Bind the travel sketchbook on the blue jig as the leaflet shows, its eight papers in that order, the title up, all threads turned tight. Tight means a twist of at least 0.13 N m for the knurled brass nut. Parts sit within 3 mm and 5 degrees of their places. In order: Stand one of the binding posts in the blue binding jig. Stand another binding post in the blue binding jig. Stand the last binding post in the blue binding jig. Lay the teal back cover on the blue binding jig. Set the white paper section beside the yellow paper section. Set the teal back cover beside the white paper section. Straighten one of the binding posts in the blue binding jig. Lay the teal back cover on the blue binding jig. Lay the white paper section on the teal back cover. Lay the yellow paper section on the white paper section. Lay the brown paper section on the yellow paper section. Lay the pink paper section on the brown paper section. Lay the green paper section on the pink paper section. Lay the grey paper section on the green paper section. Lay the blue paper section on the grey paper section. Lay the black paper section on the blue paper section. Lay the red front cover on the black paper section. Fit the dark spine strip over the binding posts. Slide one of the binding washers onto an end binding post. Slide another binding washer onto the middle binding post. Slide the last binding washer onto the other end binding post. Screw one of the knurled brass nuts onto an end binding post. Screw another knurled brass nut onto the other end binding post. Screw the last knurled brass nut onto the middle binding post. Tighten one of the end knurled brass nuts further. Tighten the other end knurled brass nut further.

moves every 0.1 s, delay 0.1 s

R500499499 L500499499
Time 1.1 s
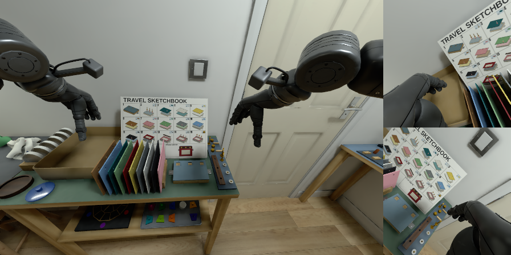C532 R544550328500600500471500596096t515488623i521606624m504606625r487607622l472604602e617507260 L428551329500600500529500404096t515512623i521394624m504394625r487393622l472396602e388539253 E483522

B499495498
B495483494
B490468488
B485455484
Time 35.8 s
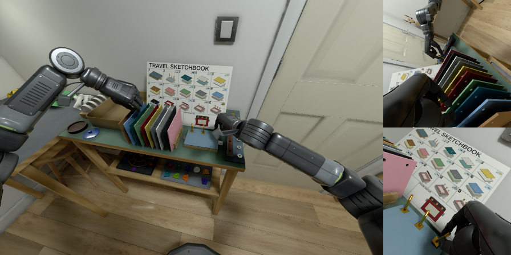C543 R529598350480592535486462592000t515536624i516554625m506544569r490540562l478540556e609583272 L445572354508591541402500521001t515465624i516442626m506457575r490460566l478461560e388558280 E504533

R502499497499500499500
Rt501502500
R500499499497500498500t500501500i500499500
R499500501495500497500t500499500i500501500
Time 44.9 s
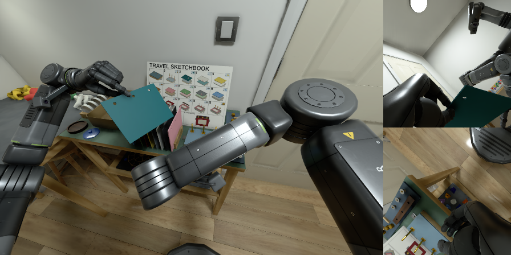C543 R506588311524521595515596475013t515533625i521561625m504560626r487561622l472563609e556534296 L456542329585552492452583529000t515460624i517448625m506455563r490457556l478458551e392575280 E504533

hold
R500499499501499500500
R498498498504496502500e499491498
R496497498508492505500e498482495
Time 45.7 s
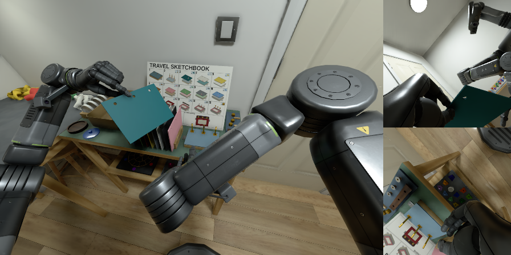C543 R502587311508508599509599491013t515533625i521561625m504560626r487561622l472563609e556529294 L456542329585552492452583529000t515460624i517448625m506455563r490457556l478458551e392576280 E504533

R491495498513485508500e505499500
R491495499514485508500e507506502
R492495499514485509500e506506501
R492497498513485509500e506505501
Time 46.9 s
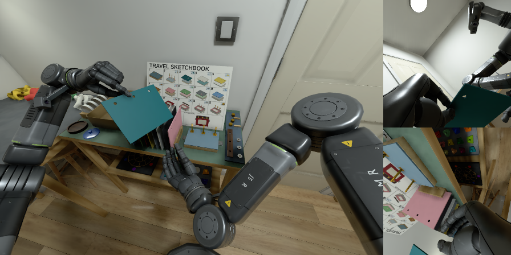C543 R489581311459453578468588536013t515533625i521561625m504560626r487561622l472563609e569542296 L456542329585552492452583529000t516460624i516448625m506455563r490457556l478458551e392575280 E504533

R490494500514485508500e523524497
R490495501514485508500e514513497
R489494502514485508500e507505498
R487491503513485508500e503501499
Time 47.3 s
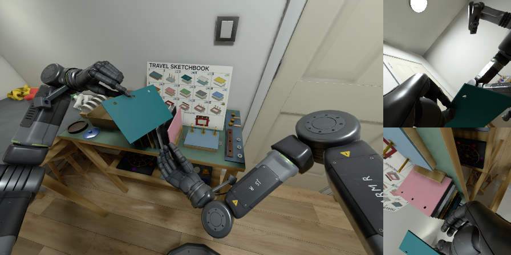C543 R484579311452436560452576543013t515533625i521561625m504560626r487561622l472563609e577552295 L456542329585552492452583529000t516460624i516448625m506455563r490457556l478458551e392576280 E504533

R485485506510488506500e502499500
R483478511507492504500e503500499
R483474513e501496500
R485475513e496492500
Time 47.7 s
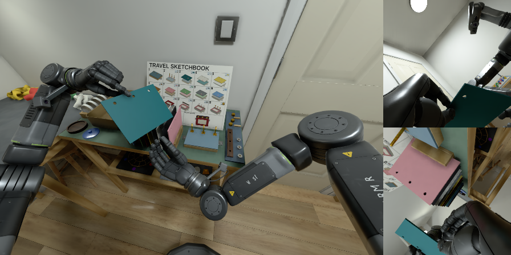C543 R478572313450426545440567544013t515533625i521561625m504560626r487561622l472563609e578552295 L456542329585552492452583529000t516460624i516448625m506455563r490457556l478458551e392576280 E504533

R487478511
R489480510e496493500
R493487505
hold
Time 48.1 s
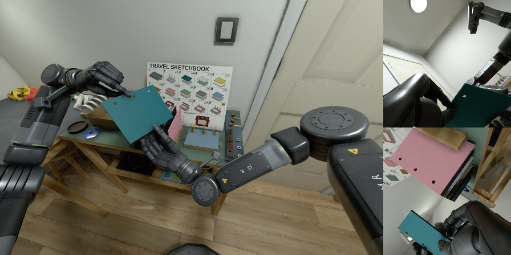C543 R473565318450426544440567544013t515533625i521561625m504560626r487561622l472563609e577549295 L456542329585552492452583529000t516460624i516448625m506455563r490457556l478458551e392576280 E504533

hold
R501499499t500504500i500499501m500497500r500497500l501497500
Rt500507500i500497501m500495500r500495500l501495500
Ri500495500m500494500r500495500l500495500
Rt500506500i500493500m500494500r500495500l500495500
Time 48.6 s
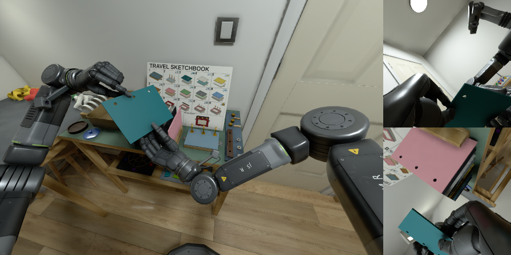C543 R472564318450426544440567544008t515536625i521560626m504558626r487559622l473561609e577549295 L456542329585552491452583529000t516460624i516448625m506455563r490457556l478458551e392576280 E504533

Rt500505500i500493500m500494500r500495500l500495500 L501498498501500500500t503491497i502510497
Rt500502499i500494499m500499499r500495500l500495500 Lt501497499i501503499
Rt501514495i499494497m500497498r500495500l500495500 Lt500501500i500500499
Rt503525489i499490495m500495497l500496500 L502499499t500501500i499499499
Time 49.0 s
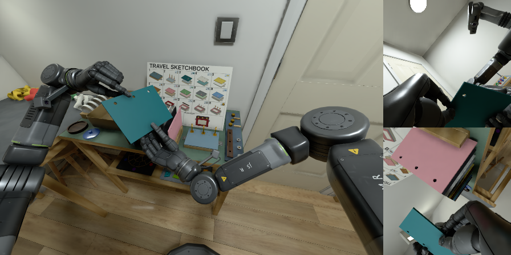C543 R472564318450426544440567544000t515539626i521554626m504553626r487553622l472555609e577549295 L456542329585552492452583529000t516460624i517447626m506455563r490457556l478458551e392576280 E504533

Rt504533484i499486493m501493496r501495498 Lt500502500i499498500
Rt503530485i499484492m501492496r501495498 Lt500502500
Ri498483492 Li500498500
Rt502529486 Lm500500501
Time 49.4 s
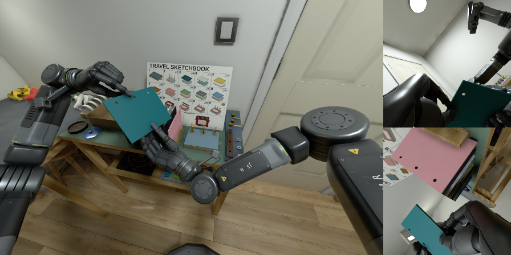C543 R472564318450426544440567544000t516542624i522555626m504553625r487550622l472551609e577549295 L456542329585552492452583529000t515463624i516445626m506455563r490457556l478458551e392576280 E504533

R502500498i499482492 L500498499t500499500i500498500r500501501l500500501
R508507492499503499500 L497493502e506499506
R515514487497506497500i502480491 L493487506m500500502r500501502e510497511
R516512487494511495500 L492484508499500500500t500501500m500501503l501502502e510494512
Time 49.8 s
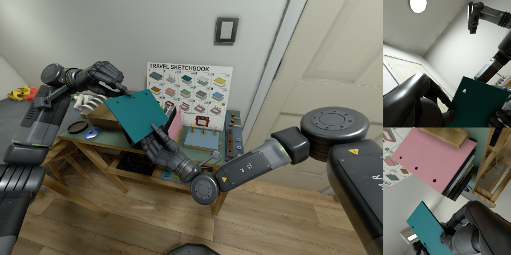C543 R473565318450426545441567545000t516543624i517556625m504552625r488547621l472551609e577550295 L455541329585552492452583530000t515463624i516443625m506455564r490457556l478458552e393576280 E504533

R513504491492514493500e495506501 L493485507i500499500m500501505r500500504l500501503
R508497493491516492500t498530485i493485493e491507502 L496490503m500499504r500501504l501503504
R507496493490517492500i492488495m500494497r501494497 Lm500499504
R507497493491517492500 Lt500501500m500499503r500503504l501502503
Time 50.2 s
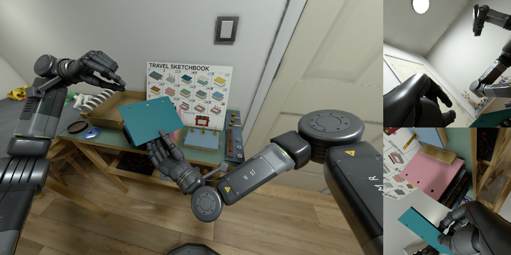C543 R478568314453435560455576546000t519540625i527553625m504552625r487550622l472551609e576552295 L452536332585552491452583529000t515464624i516442625m506456569r490458560l478460555e395572284 E504533

R508496493491517492500t498530485i496484493r501496498 L502500499501500501500r500501505l500500502
R508496494491517491500i497481492r501498499 L505504502503498506500m500500502r500501503l500500502
R507496494490516492500 L510507505505496511500r500500502
R507496494490516492500 L515510507507494515500m500501503l501500501
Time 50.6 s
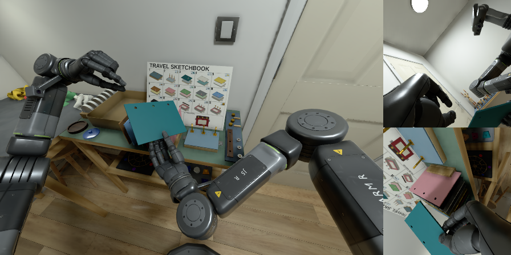C543 R481568313461449576474586544000t517543624i520557626m504552625r488547621l472551609e569551297 L453537333584554493450581529001t515465624i516442625m506455572r490460565l478461558e396572284 E504533

R507496494490517492500t499527486i500479491m501493497r500499500 L517511508508493517500l500499501
R507496494491517492500 L517513508509493518500
R506497494491517492500e471494500 L516513508509493518500
R506497495491517491500t498529485i496483492r501495498e470465497 L517513509509493518500
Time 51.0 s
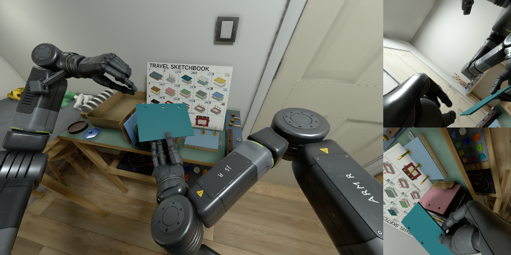C543 R484568311474463589493593536000t517542625i524555626m504552625r488550622l472551609e559551298 L458542336571571505432566532001t515465624i516442625m506456574r491460566l478461559e396568285 E504533

R507496495491517491500e470446493 L517512509509493518500
R507495495491517491500e470442488 L518513508509493518500
R507497495490517492500i494486494m500494497r501494497e475455487 L518514508509492518500
R507496496490517492500e478465487 L518514508509493518500
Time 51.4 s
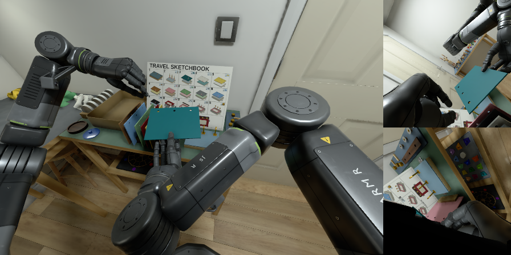C543 R487567310490476597511596525000t517540625i526552625m504552625r488550623l472551609e548536295 L463548341551584519416544531001t515465624i516442625m506456575r491460566l478461559e397564287 E504533

R507497496490517492500e481471488 L518514509508493518500
R507497495490517492500i496484492e482476487 L518516509508493518500
R507497496490517492500e483480488 L518518508508493518500
R508498496490517492500e485483489 L516526507508494516500
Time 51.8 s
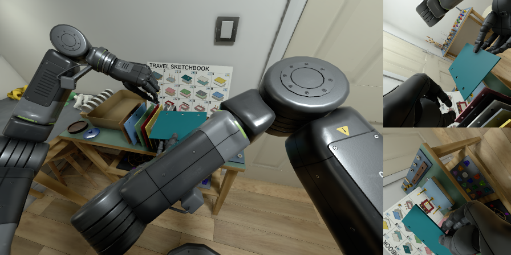C543 R490567309510489599525596509000t517541624i523554626m504552625r488549622l472551609e540524290 L469555345528591532406520526001t515465624i516442625m506456575r491460566l478461559e399560289 E504533

R510503497489516493500e489492493 L513535505506495513500
R515513499488513497500e502500501 L508536504504497508500
R521526502487509502500e516512510 L504531501
R526536505488503509500e532521516 L502517499
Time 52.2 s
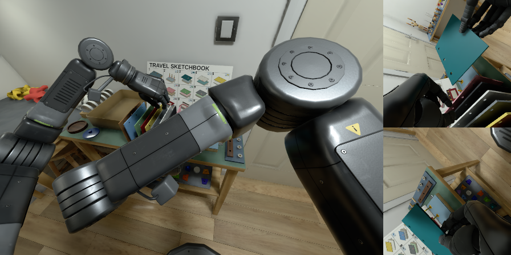C543 R494569308530501595533594489000t517541624i523555625m504552625r488549622l472551609e536519288 L473567348509591541402500521001t515465624i516442625m506456575r491460566l478461559e400561290 E504533

R527540506491498513500e544535521
R519528504495496511500e535532516 L501500499
Re518518508
hold
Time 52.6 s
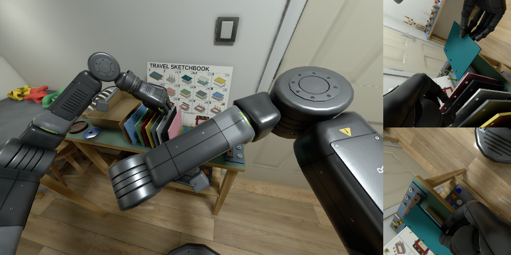C543 R503583310530517594521595476000t517541624i523555625m504552625r488549622l472551609e549530294 L473572348509591541402500521001t515465624i516442625m506456575r491460566l478461559e399564289 E504533

hold
Rt497530486i497483492
hold
hold
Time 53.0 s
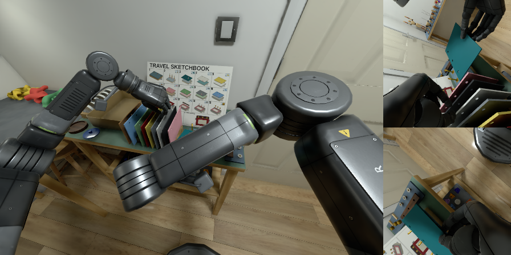C543 R503583310529517594521595476000t516542624i522555625m504552625r488548622l472551609e550531295 L472571348509591541402500521001t515465624i516442625m506456575r491460566l478461559e399564289 E504533

R502499500 L502499500
R502499500 L502499500
hold
hold
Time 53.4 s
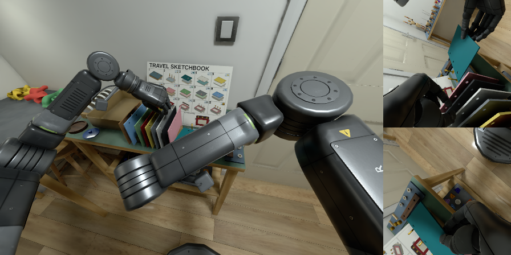C543 R503583310529517594521595476000t515543624i518556626m504552625r488547621l472551609e550531295 L473572348509591541402500521001t515465624i516442625m506456575r491460566l478461559e399564289 E504533

hold
R506508500499498504500
R510516502498497507500t498528486i501480492r500498499
R510515502498497506500
hold
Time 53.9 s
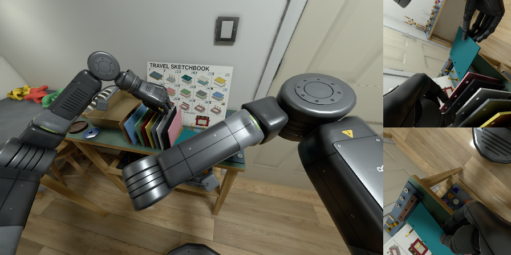C543 R505586311526520595517595475000t516543624i519556626m504552625r488547621l472551609e554533295 L473572349509591541402500521001t515465624i516442625m506456575r491460566l478461559e400564289 E504533

hold
hold
hold
hold
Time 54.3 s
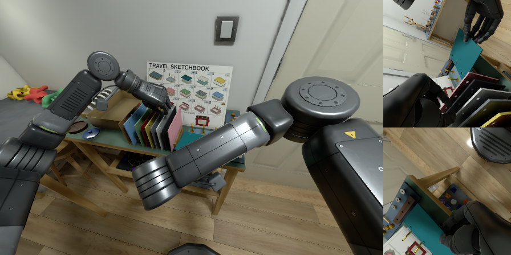C543 R506588311524521595515596475000t516542625i521556626m504552625r488548622l472551609e556533296 L473572349509591541402500521001t515465624i516442625m506456575r491460566l478461559e399564289 E504533

hold
L501498498
L500498498
hold
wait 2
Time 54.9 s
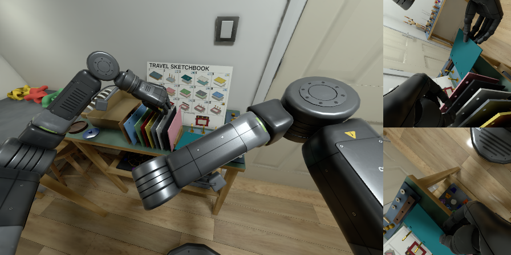C543 R506588311524521595515596475000t516542625i521556626m504552625r488548622l472551609e556533296 L473571348509591541402500521001t515465624i516442625m506456575r491460566l478461559e399564289 E504533

R504499512502498499500e502485496
R507498526503496498500e509480495
R509497535505495497500t497528486i498481491e512485496
R508498534504495498500e514497499
R507500530e512501500
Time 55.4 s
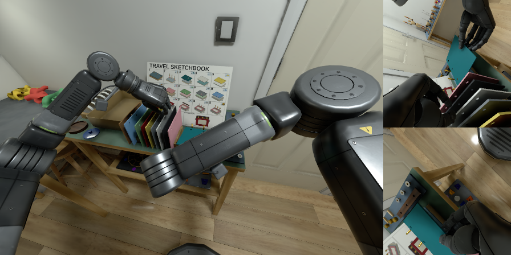C543 R507588319521517596518596479000t516542625i522556626m504552625r488549622l472551609e558529294 L473572348509591541402500521001t515465624i516442625m506456575r491460566l478461559e399564289 E504533

R506501524e509501500
R504501513
hold
R501501499t497530485i496484492r501494497e502507502
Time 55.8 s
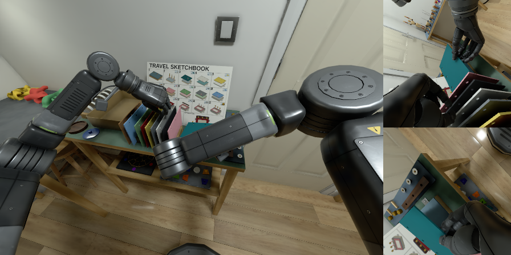C543 R509589329519515597520596481000t515541625i524554625m504552625r487550622l472551609e562529294 L473572348509591541402500521001t515465624i516442625m506456575r491460566l478461559e399564289 E504533

R501504499e502511503
R501507499
R501507499
hold
